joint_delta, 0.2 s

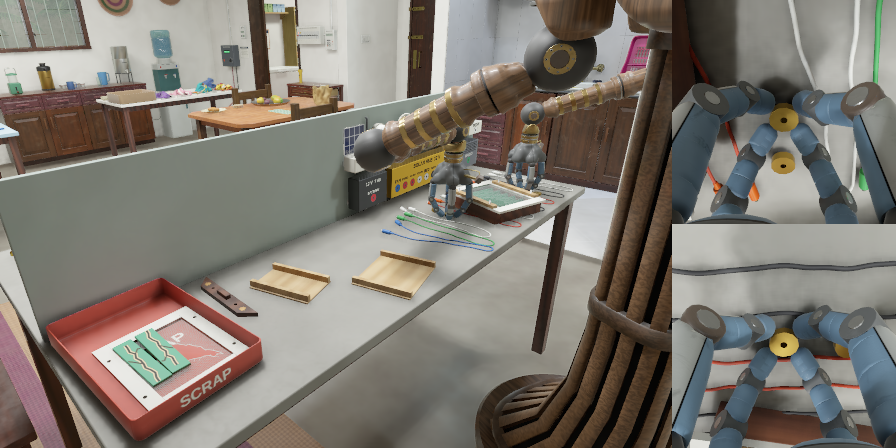R joints 55 81 -113 101 76 -70 -104, 642 -309 818, 0 0 -100, -90 43 0, 28, tips 0 -25 178, 25 0 179, 0 23 179, -23 0 179. L joints 43 61 -101 111 59 -91 38, 567 94 819, 0 0 -100, -84 55 0, 28, tips 0 24 179, 25 0 179, 0 -23 179, -23 0 180. Torso joints 362. Base. Camera -589 1009 1397, 85 -36 -39, -40 -91 -3

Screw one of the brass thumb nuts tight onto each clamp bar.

R500500500500499500500493t500504500i496500500m500496500r503500500 L500500500500500500500494t500498499i497500499m500504498r504500498
